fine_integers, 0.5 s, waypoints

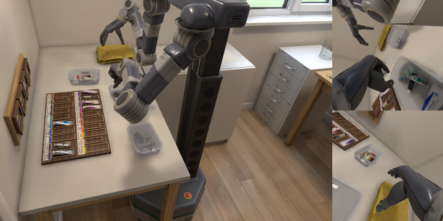R 252 -461 153, 0 0 -100, 100 0 0, 96, tips 15 -12 123, 21 106 124, 4 106 125, -13 107 122, -28 104 102. L 292 -161 73, 37 -22 -90, 21 97 -15, 12, tips 15 -28 124, 15 -66 125, 6 -43 74, -10 -40 66, -21 -39 59. Base. Camera 451 947 804, -30 -72 -63, -95 31 9
25177,-46129,15251,-22187,-22193,-50,9600,1496,-1206,12306,2111,10566,12423,396,10633,12532,-1253,10669,12162,-2814,10436,10223,29153,-16100,7268,2429,27152,-2618,1190,1484,-2759,12443,1545,-6594,12547,621,-4303,7398,-961,-4042,6601,-2104,-3912,5938,0,0,0

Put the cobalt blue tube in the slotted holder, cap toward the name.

25161,-46132,15260,-22191,-22201,-37,9600,1492,-1200,12307,2112,10562,12425,393,10631,12533,-1256,10666,12164,-2816,10434,10224,29133,-16096,1839,2470,27153,-2613,1178,1502,-2837,12454,1529,-6600,12539,607,-4328,7393,-967,-4080,6615,-2080,-3909,6004,-5,2,0
